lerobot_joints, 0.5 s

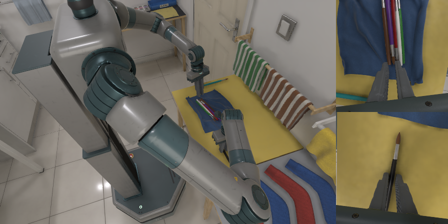R joints 43 44 -80 111 50 -81 -22, 456 -216 772, 0 0 -100, 100 0 0, 16. L joints 52 42 -84 112 57 -71 -3, 487 150 815, 5 -19 -98, -96 -28 1, 15. Torso joints 827. Base. Camera 132 -585 1641, 12 63 -77, 95 -30 -9
{"right_j1.pos": 43.5, "right_j2.pos": 43.5, "right_j3.pos": -79.8, "right_j4.pos": 111.3, "right_j5.pos": 50.4, "right_j6.pos": -81.1, "right_j7.pos": -22.0, "right_grip.pos": 12, "left_j1.pos": 51.8, "left_j2.pos": 42.2, "left_j3.pos": -84.4, "left_j4.pos": 112.3, "left_j5.pos": 57.0, "left_j6.pos": -70.9, "left_j7.pos": -3.0, "left_grip.pos": 11, "t1.pos": 827.0, "forward.pos": 0.0, "left.pos": 0.0, "turn_left.pos": 0.0}

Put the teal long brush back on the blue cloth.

{"right_j1.pos": 43.4, "right_j2.pos": 43.5, "right_j3.pos": -79.8, "right_j4.pos": 111.3, "right_j5.pos": 50.3, "right_j6.pos": -81.1, "right_j7.pos": -22.0, "right_grip.pos": 7, "left_j1.pos": 51.6, "left_j2.pos": 42.8, "left_j3.pos": -80.3, "left_j4.pos": 110.2, "left_j5.pos": 57.8, "left_j6.pos": -75.6, "left_j7.pos": 13.2, "left_grip.pos": 15, "t1.pos": 827.0, "forward.pos": 0.0, "left.pos": 0.0, "turn_left.pos": 0.0}
